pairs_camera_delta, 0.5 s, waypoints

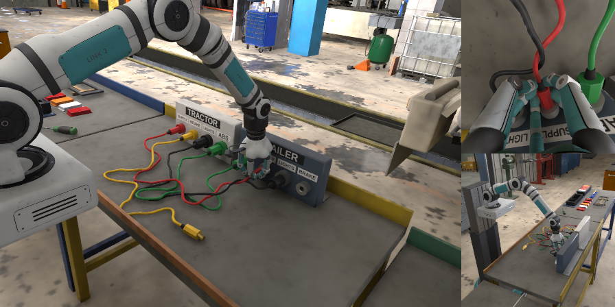R 83 70 1144, 3 84 55, 40 -51 76, 24, tips 0 -13 145, 21 -4 148, 18 24 145, -15 9 146, -8 -5 144. Base. Camera 1493, 7 -89 -46

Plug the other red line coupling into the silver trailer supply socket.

position x=-3 y=+0 z=-2 rotation rx=-0.4 ry=+5.5 rz=+2.5 grip=+61 thumb thumb_x=+0 thumb_y=-37 thumb_z=+1 index index_x=+28 index_y=-12 index_z=-2 middle middle_x=+12 middle_y=+18 middle_z=+1 ring ring_x=-17 ring_y=+36 ring_z=+0 little little_x=-39 little_y=-10 little_z=+3 | base forward=+0 left=+0 turn_left=+0.0
